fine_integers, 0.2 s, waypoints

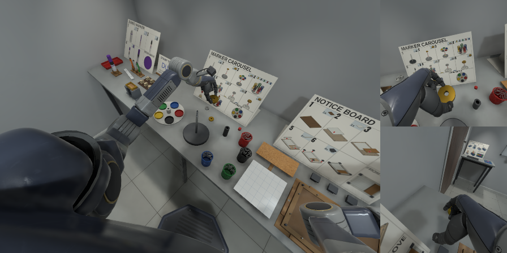R 455 -688 131, 41 -9 -91, -23 -97 0, 44, tips 15 6 125, 15 87 126, 6 44 74, -10 40 66, -21 39 60. L 620 126 217, -4 -41 -91, -99 12 -1, 27, tips 17 -18 124, 16 -75 125, 6 -45 63, -10 -43 56, -22 -42 51. Base. Camera 102 28 680, 55 23 -81, 39 -92 0
45549,-68839,13135,30022,-3471,6614,4369,1532,644,12483,1496,8657,12561,596,4369,7404,-971,4036,6604,-2117,3922,5952,61975,12569,21678,18515,-20946,4127,2685,1704,-1792,12427,1573,-7495,12518,613,-4460,6306,-989,-4319,5565,-2185,-4194,5081,0,0,0

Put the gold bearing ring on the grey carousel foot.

45552,-68833,13135,30058,-3347,6557,4351,1528,645,12483,1552,8632,12560,598,4364,7428,-977,4043,6616,-2150,3850,5989,58311,15995,22674,17273,-21719,3798,1141,1796,-3582,12043,1655,-5863,12151,615,-4467,6307,-1004,-4261,5586,-2133,-4151,5110,11,70,5
